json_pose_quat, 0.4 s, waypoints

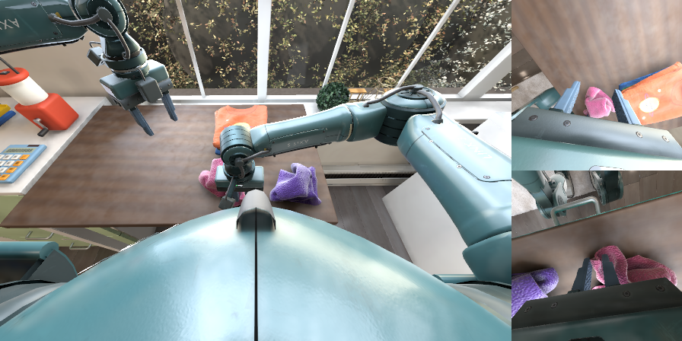R 324 39 796, 0 2 -100, 1 100 2, 20. L 445 236 963, -1 0 -100, 80 -61 -1, 60. Base. Head 0 54. Camera 102 0 1239, 58 0 -81, 0 -100 0
{"right": {"position": [0.324, 0.039, 0.796], "rotation": [0.001, -0.004, -1.000, -0.008], "gripper": 0.020}, "left": {"position": [0.445, 0.236, 0.963], "rotation": [0.004, -0.896, -0.444, 0.002], "gripper": 0.060}, "base": [0.000, 0.000, 0.000], "head": [0.001, 0.950]}

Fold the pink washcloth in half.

{"right": {"position": [0.323, 0.044, 0.794], "rotation": [0.004, -0.005, -1.000, -0.005], "gripper": 0.011}}
